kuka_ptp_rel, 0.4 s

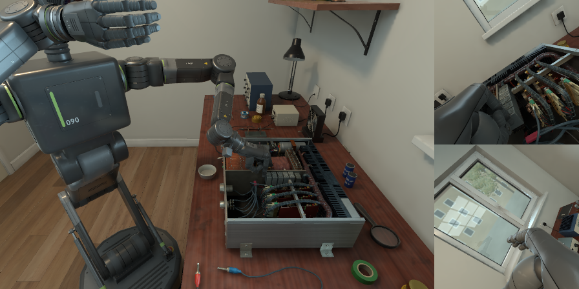R joints 99 23 -54 126 -146 77 -21, 387 75 664, 30 95 9, 96 -30 -2, 96, tips 15 -12 123, 21 106 124, 4 106 125, -13 107 122, -28 104 102. L joints 88 64 -117 113 19 -76 119, 491 398 136, 29 14 -95, -67 -67 -31, 0, tips 21 -44 81, 17 -47 124, 6 -44 75, -10 -40 66, -22 -39 59. Torso joints 341. Camera 842 -183 684, -60 59 -54, 71 71 -1

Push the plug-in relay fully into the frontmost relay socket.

R: PTP_REL {A1 0.17, A2 0.06, A3 0.15, A4 -0.03, A5 0.22, A6 0.04, A7 -0.06}
L: PTP_REL {A1 5.87, A2 2.77, A3 0.55, A4 6.80, A5 3.79, A6 -4.73, A7 -3.16}
L: SET_index({index_x 0.1, index_y 0.2, index_z 0.4})
SET_torso({t1 -1.1})
